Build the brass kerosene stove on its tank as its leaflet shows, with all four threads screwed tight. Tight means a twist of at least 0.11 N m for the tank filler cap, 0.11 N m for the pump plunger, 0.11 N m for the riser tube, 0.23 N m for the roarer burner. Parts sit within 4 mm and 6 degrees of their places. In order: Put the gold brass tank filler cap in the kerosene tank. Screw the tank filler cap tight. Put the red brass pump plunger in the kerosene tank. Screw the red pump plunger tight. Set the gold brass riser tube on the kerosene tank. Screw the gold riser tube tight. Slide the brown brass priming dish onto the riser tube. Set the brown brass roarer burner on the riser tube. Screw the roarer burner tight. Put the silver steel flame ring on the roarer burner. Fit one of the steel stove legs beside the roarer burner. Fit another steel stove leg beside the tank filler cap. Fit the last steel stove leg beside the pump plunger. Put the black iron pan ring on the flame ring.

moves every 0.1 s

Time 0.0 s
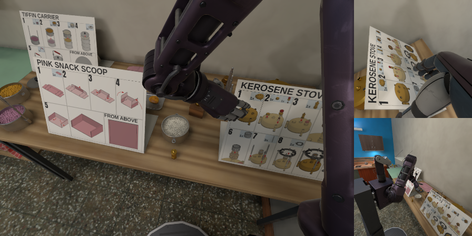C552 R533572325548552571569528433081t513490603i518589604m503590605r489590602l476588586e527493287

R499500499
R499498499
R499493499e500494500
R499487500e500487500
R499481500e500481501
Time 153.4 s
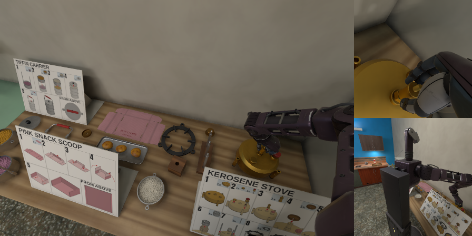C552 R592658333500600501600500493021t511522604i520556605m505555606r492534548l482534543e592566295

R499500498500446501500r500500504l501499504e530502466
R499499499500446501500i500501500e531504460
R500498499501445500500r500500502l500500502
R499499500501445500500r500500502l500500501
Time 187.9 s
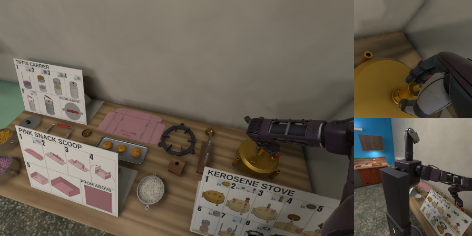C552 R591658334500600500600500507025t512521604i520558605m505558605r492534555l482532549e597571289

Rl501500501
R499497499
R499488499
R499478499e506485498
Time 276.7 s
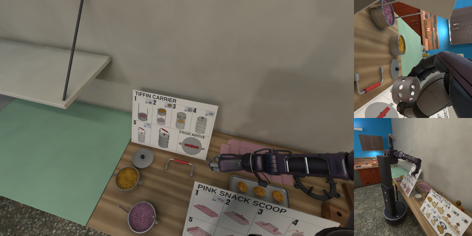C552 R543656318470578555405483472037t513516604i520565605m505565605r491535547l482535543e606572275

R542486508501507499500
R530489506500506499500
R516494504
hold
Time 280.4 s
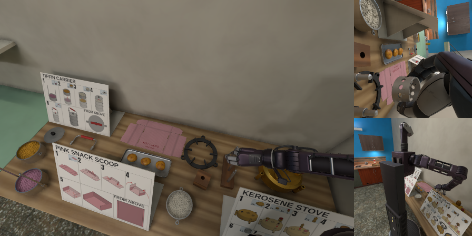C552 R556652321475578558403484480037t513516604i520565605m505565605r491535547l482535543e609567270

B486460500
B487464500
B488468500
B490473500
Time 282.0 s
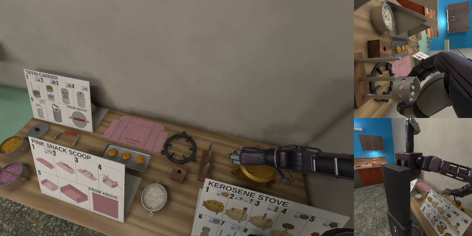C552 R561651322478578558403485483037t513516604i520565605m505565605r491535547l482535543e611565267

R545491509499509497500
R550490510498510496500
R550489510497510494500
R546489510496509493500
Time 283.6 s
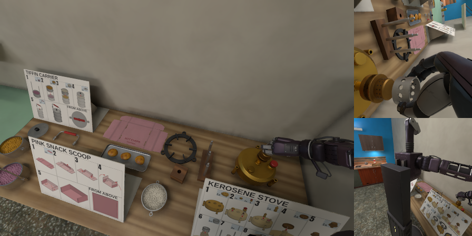C552 R594649329504584554400500508037t512516604i520565605m505565605r492536547l482536543e613561263

R499505499499500499500
R499505500
R499505500
R499505500
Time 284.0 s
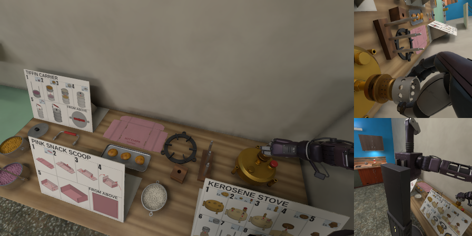C552 R594652329505584553400501507037t512516604i520565605m505565605r492536547l482536543e612562264

R499505499
R499505499
R499506499
R498505500
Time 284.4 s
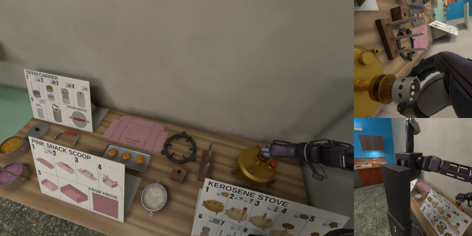C552 R594654329505584553400501508037t512516604i520565605m505565605r492536547l482536543e612564265

R498505500
R499505500
R499505500
R499505499
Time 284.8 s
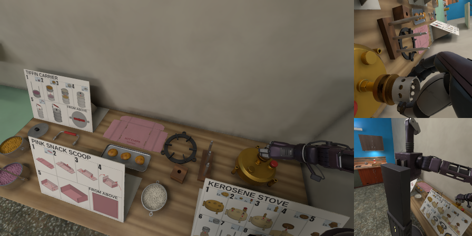C552 R594657329505584553400501507037t512516604i520565605m505565605r492536547l482536543e611565267

R499505499
R499506499
hold
R499501500t502512498
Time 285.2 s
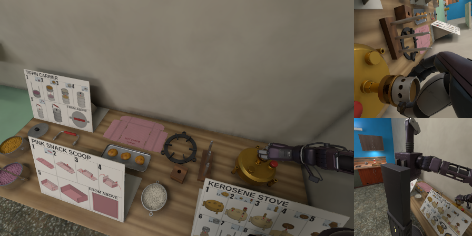C552 R594659329504584553400501508037t512516604i520565605m505565605r492536547l482536543e610567268

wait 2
Rt501509499i499495500m500496500
Rt500503500i500499500m500499500
Rt500499500i500501500m500501500
Rt500497500i500503500m500504500
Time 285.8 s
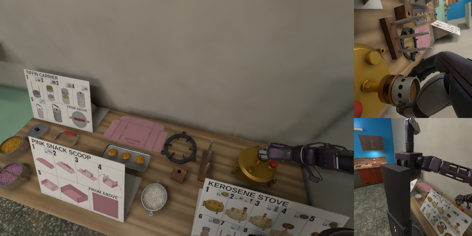C552 R594659329505584553400501507039t513514605i520567605m505566605r492536547l482536543e610567268

Rt500494500i500505500m500505500
Rt500490500i500508500m500508500r500499504l500500502
Rt500493500i500505500m500505500r500499503l501498504
Ri500502500r500498506l501498505
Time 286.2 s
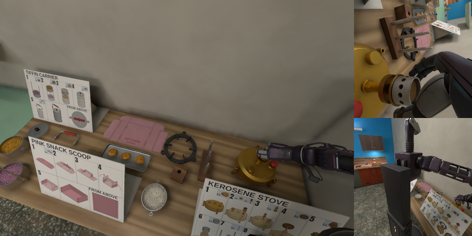C552 R594659329505584553400501508055t513506605i520573605m505573605r492535550l482534546e610567268

Rr500499504l500499503
Rr500499504l500500502
Rl500500501
Rl500500501
hold
R498497500l500500501
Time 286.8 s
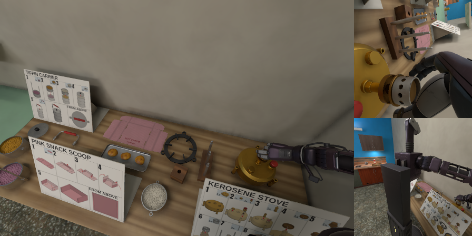C552 R594659329505584553400501507055t513506605i520573605m505573605r492534555l482534549e610567268

R498488499
R498480499499502501500
R497478498497506506500l500499500
R495482498494510510500t500506500i500493500m500493500l500499501
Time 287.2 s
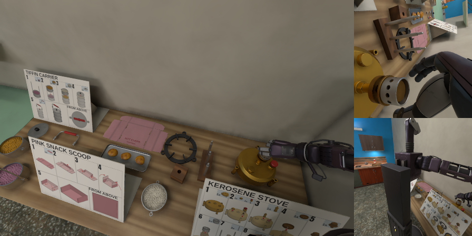C552 R594653328504585552401498511055t513506605i520573605m505573605r492534555l482533550e612563264

R492486499492512512500t500502500i500499500m500499500
R488488500492513513500t500507500i500497500m500497500r500500499l501500499
R486491501492513513500t500504500i500495500m500495500r500500501l501500500
R484494501492512513500i500495500m500495500
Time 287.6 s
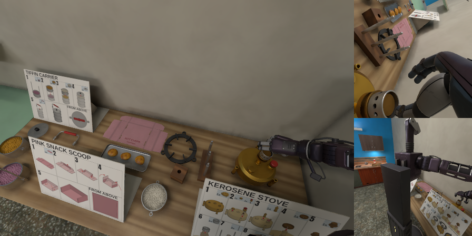C552 R590648328497591542406483530045t513511605i520569606m505569606r492533555l482533550e613561262

R482497502492512513500t500504500i500495500m500495500r500500501
R481499502492512513500t500504500i500497500m500497500
R482500503491512512500m500497499r500500499
R482500503491512513500t500508499i500495500m500495499r500500498l500500498
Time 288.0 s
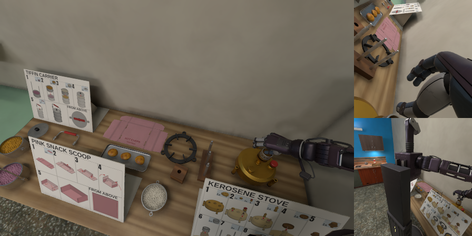C552 R583648329486594532417472548036t513515605i520563606m505563605r492533556l482533550e613562264

R481501503491512513500t500502500i500498500m500498500r500501500l500500499
R481503503491511513500t499499500i500500499m500501501r500500501l500500501
R481504503491511512500i500502500r500500501l500500501
R482505503491511512500m500501500
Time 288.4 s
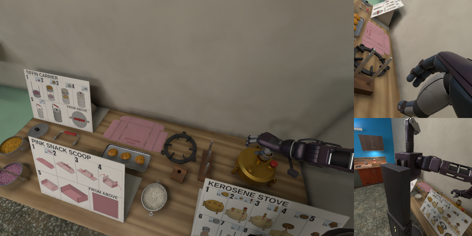C552 R575649330473594523432465565033t513517605i520562605m505562606r492534556l482533550e611565266

R482506504490511513500t500499500
R483508504490511512500
R482509504490511512500
R483510504490511512500
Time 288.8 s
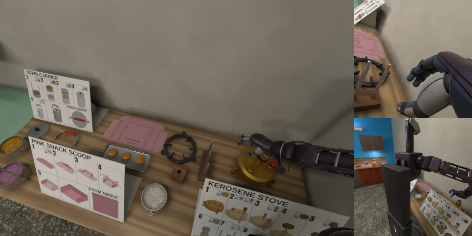C552 R568652331460590514450465579034t512516605i520563606m505562605r492534556l482533550e609568270

R482510504489511512500
R481510503488510511500
R481510503488510511500e491509513
R481511504488510511500
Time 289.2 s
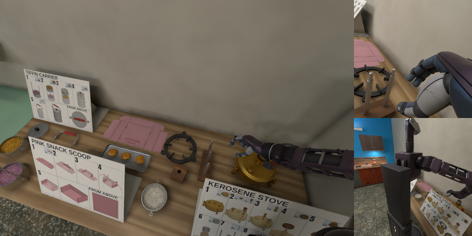C552 R560656332447584506468473591034t512516605i520563606m505562605r492534556l482533550e606573274

R481512504488510510500
R481514502487510510500
R481515502487511510500
R482516501487511509500
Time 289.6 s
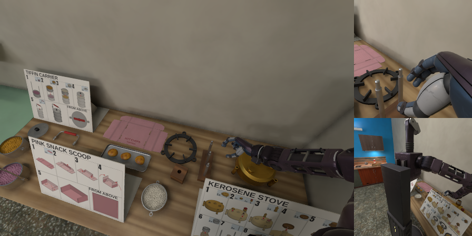C552 R552662334435576500485487598034t512516605i520563606m505562605r492534556l482533550e601578279

R485516500488509508500
R487515499490508506500
R492509500494505503500
R497502500498502501500
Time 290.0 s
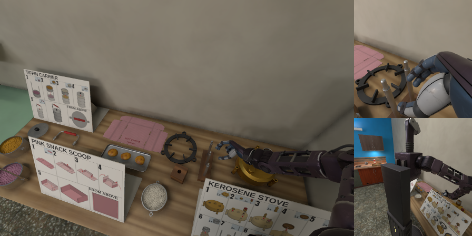C552 R547667334428570498497500600034t512516605i520563606m505562605r492534556l482533550e598583281

R499499499
hold
R497500499
R491503499
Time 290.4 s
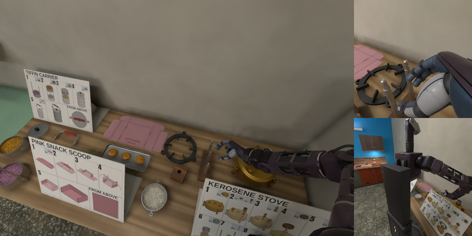C552 R547667334428569498497500600034t512516605i520563606m505562605r492534556l482533550e598583281

R485506499
R482507499
R483507499t500506500i500494500m500495500
R485507498
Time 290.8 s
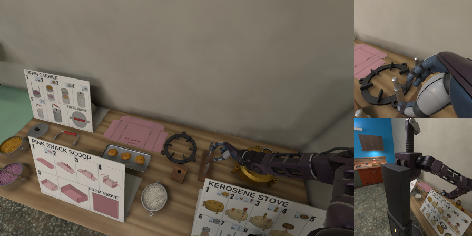C552 R541670333428569498497500600032t513517605i520562606m505561605r492534556l482533550e595587281

R488505499t500503500i500497500m500498500
R492503499t500505499i500497499m500497499r500500499
Rt500501500i500499500m500499500r499500500
R499500499t500505499i500497499m500497499r500500499
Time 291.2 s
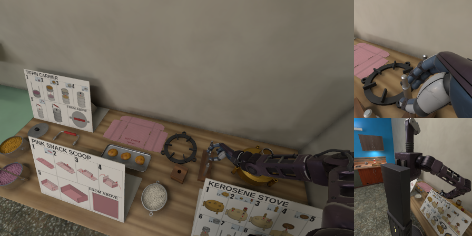C552 R538672333428569498497500600022t513523604i520557605m505557605r492534555l482533550e594589281

Rt501508498i500495499m500496499r500500498l500500498
Rt500499500i500501500m501500500r500500501l501500500
Rt500502500i500499500m500499500r500501500l501500500
R499499498t499500501i500498501m500497501r500500501l500500501
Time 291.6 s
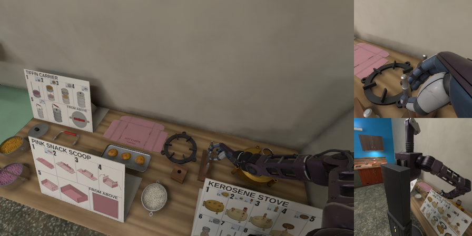C552 R538672333428569498497500600017t513525604i520555605m505555605r492534555l483533550e594589281

hold
Rt500502501i500496501m500496501
Rt500503500i500495500m500495500
R498500500t500504500i500494500m500495500
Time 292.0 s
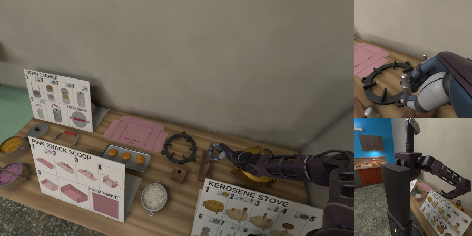C552 R538672333428569498497500600010t513528605i520551606m505550606r492534555l482533550e594589281

Rt500505500i500493500m500494500
Rt500501499i500498499m500499499
Rt501507498i499496498m500498498
Rt501512496i498495497m500497498r500500498l500500498
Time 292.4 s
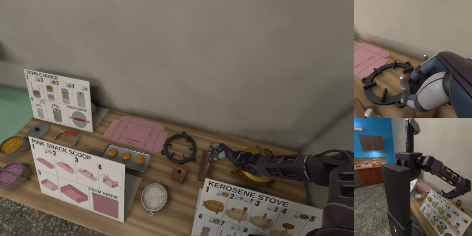C552 R538672333428569498497500600007t512528605i520548606m505547605r492534555l482533550e594589281

Rt502515495i498493497m500495498l501500498
Rr500500497
Ri499491497m499494497l501501498
Rr500500498
Rr500500498l500500498
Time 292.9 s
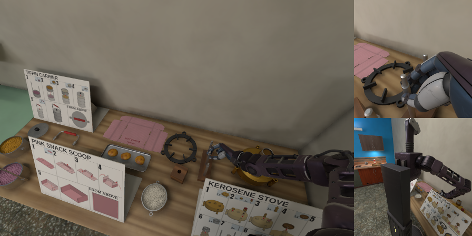C552 R538672333428570498497500600005t512530604i521548606m505547605r492534552l483533546e594589281

hold
R499497499r500500498l500500498
R499490499
R499483499i497492497r500500498l500501498
R499478500e511486497
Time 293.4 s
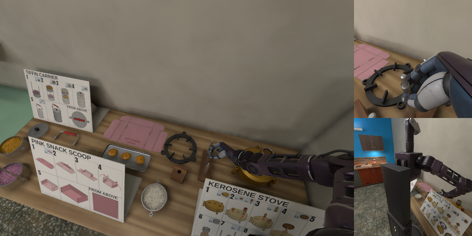C552 R538669333428570498497500600005t512530604i521548606m505547605r492533549l482534544e596587280

R502475500501501501500e513484494
R512470501501505501500r500501499l500501499e518483485
R523467502502509501500e522481477
R535471503502511500500e520480479
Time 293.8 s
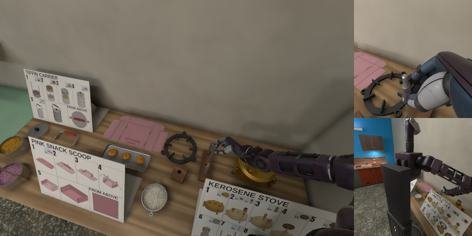C552 R543657334428569504504499600005t512530604i520548606m504547605r492534548l482535543e603580274

R541476505502512500500
R545481507501512500500m500495498r499501499
R546483509500512500500
R547485511500511500500
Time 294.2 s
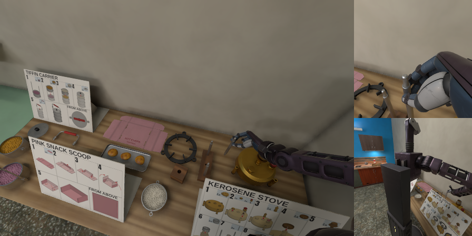C552 R561649337430569517521497598005t512530604i520548606m504547605r491535547l482535543e609572267

R547487512500510500500
R547490513499510499500
R547493515499509498500
R547496517498509498500
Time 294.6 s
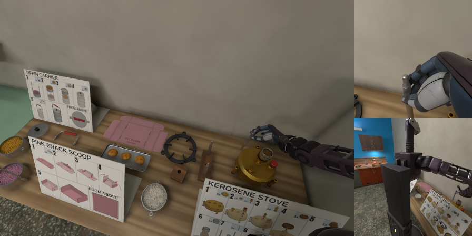C552 R581645343433570526534498594005t512530604i520548606m505547605r491535547l482535543e611568265

R547499517498509498500
R543504517498508498500
R538509515498507497500
R525513510498506497500
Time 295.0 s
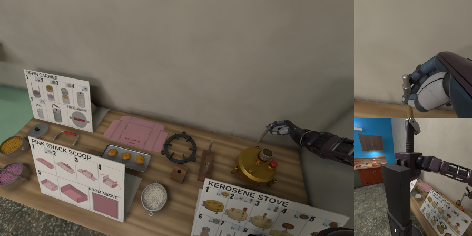C552 R600647351438573530544499590005t512530604i520548606m505547605r491535547l482535543e609569271

R512515505498504498500
R503510501
hold
R499499499
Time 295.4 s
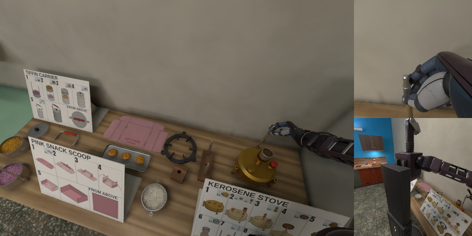C552 R604651352440574531547500588005t512530604i520548606m505547605r491535547l482535543e607571273

hold
R499500499
R499502499
R499504499
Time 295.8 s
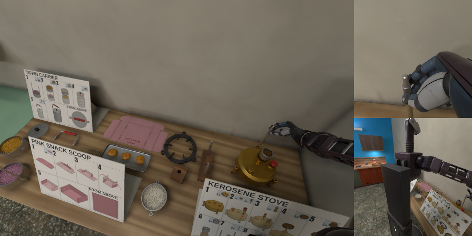C552 R604651352441574531547500588005t512530604i520548606m505547605r491535547l482535543e606572274

R498505499
R498505499
R499505499
R499505499
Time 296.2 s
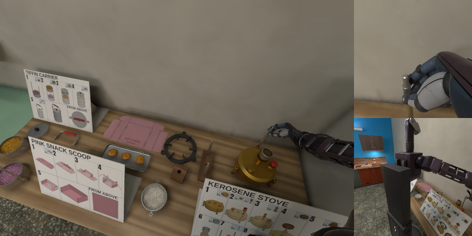C552 R604654352441574531547500588005t512530604i520548606m505547605r491535547l482535543e605574275

R499505499
R499504499e496503505
R499504499
R499504500
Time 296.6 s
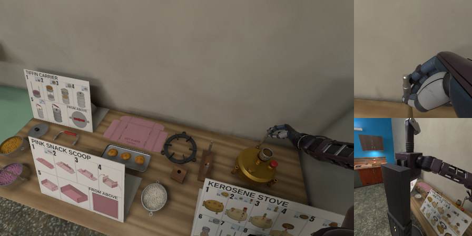C552 R604656352441574531547500588005t512530604i520548606m505547605r491535547l482535543e604575276

R498506499
R499505499
R499505499
R499505499
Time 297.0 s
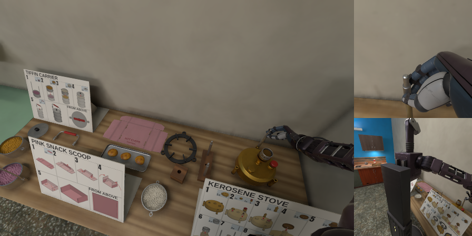C552 R604659352441574531547500588005t512530604i520548606m505547605r491535547l482535543e602578277

R498505499
R498504499
R499502499t504513496i498491497r500501500
hold
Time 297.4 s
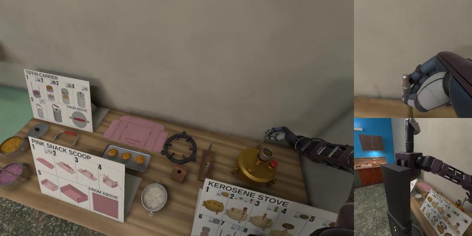C552 R604660352441574532547500588005t512530604i520548606m505547605r491535547l482535543e601580278

R499499499
hold
hold
hold
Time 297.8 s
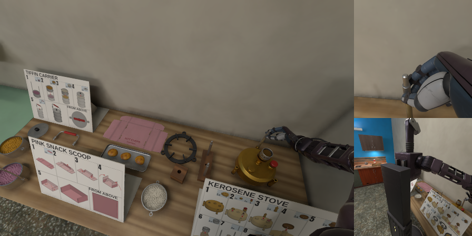C552 R604660352441574531547500588005t513530604i519548606m505547605r491536547l482535543e602579278

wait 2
Rt501507498i499495498m500497499
Rt500501500i500500501m500499500
Rt500498500i500502500m500502500
Rt500496500i500504500m500505500
Rt500490500i500513500m500512500r500500501l500500501
Rt500489500i500511499r500499504l500499503
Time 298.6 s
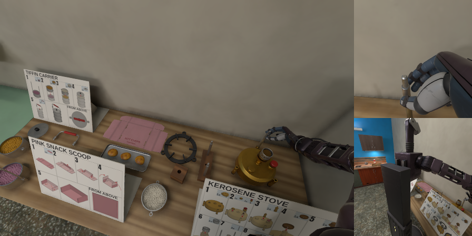C552 R604660352441574531547500588021t512523605i520557607m505555605r491536548l482535543e602579278

Rt500493500i500506499r500499503
Rt500498500r500499505l501498504
Rm501501500r500499504l500500503
Rr500499504
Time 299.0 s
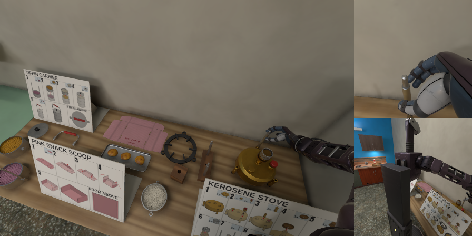C552 R604660352441574531547500588029t512519605i519560606m505560605r491534553l482533548e602579278

Rr500500502l500500501
Rl500500501
Rr500500501
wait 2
R503492497
R508484494501500500500
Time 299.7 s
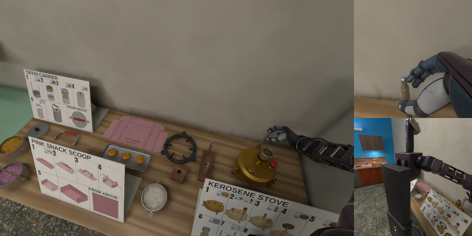C552 R605659351441574531547500588029t512519605i519560606m506560605r492534555l481534549e602578277

R508473492504498500500
R503467492508495500500t500497500i500502500m500503500
R492467491510493500500
R479473490511491500500
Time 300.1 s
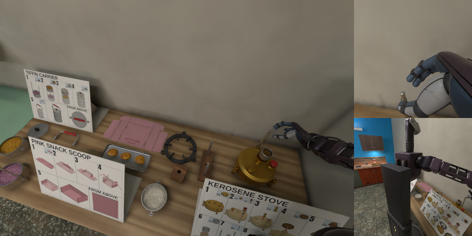C552 R605646349439571535541490591033t512517605i519562606m506562605r492534555l481534549e608571271

R464482489511490500500
R454491487511488499500
R449497484509487498500
R449500481506485498500
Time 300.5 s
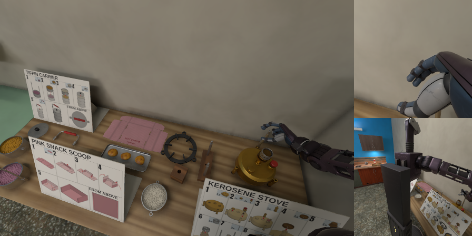C552 R587643343434567534525477594034t512516605i519562606m506563605r492534555l481534549e611569265

R450504480503484498500
R451510480501483497500
R455516482499482497500e494505512
R458521484496481498500
